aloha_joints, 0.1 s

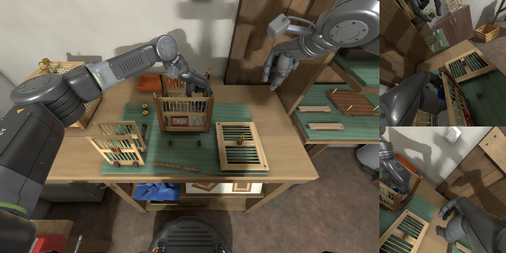R joints 113 59 -91 118 -103 81 -120, 460 -231 1123, 0 0 -100, 100 0 0, 20, tips 15 29 124, 24 64 125, 6 64 125, -10 40 66, -21 39 60. L joints 85 17 -82 67 108 -65 -33, 526 -31 981, -13 -3 -99, -18 98 0, 33, tips 14 -28 125, 22 -76 128, 3 -75 128, -10 -40 66, -21 -39 59. Torso joints 311. Base. Head 0 50. Camera 83 -1 1396, 62 0 -79, 0 -100 0
[1.489, 0.294, -1.437, 1.177, 1.883, -1.128, -0.570, 0.34, 0.014, -0.028, 0.125, 0.022, -0.076, 0.128, 0.003, -0.075, 0.128, -0.010, -0.040, 0.066, -0.021, -0.039, 0.059, 1.978, 1.030, -1.589, 2.056, -1.806, 1.414, -2.100, 0.21, 0.015, 0.029, 0.124, 0.024, 0.064, 0.125, 0.006, 0.064, 0.125, -0.010, 0.040, 0.066, -0.021, 0.039, 0.060, 0.311, 0.000, 0.000, 0.000, 0.001, 0.874]

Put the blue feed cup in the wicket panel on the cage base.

[1.470, 0.298, -1.440, 1.183, 1.873, -1.114, -0.575, 0.19, 0.015, -0.037, 0.123, 0.021, -0.071, 0.127, 0.004, -0.072, 0.127, -0.010, -0.040, 0.067, -0.021, -0.039, 0.059, 1.977, 1.031, -1.590, 2.055, -1.806, 1.414, -2.100, 0.21, 0.015, 0.030, 0.124, 0.024, 0.064, 0.125, 0.007, 0.064, 0.125, -0.010, 0.040, 0.066, -0.022, 0.039, 0.060, 0.311, 0.000, 0.000, 0.000, 0.002, 0.874]
